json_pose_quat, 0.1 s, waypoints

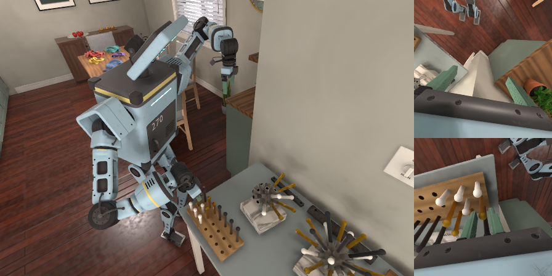R 358 -212 904, 13 23 -96, -85 53 1, 27. L 341 291 1216, 0 0 -100, 0 100 0, 110. Base. Camera 678 -714 1742, -34 69 -64, 92 39 -6
{"right": {"position": [0.358, -0.212, 0.904], "rotation": [0.113, -0.479, 0.868, 0.069], "gripper": 0.027}, "left": {"position": [0.341, 0.291, 1.216], "rotation": [0.001, -0.001, 1.000, 0.000], "gripper": 0.110}, "base": [0.000, 0.000, 0.000]}

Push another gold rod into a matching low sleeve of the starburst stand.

{"right": {"position": [0.359, -0.211, 0.898], "rotation": [0.119, -0.483, 0.865, 0.066]}, "left": {"position": [0.341, 0.290, 1.216], "rotation": [0.004, 0.005, 1.000, -0.001]}}
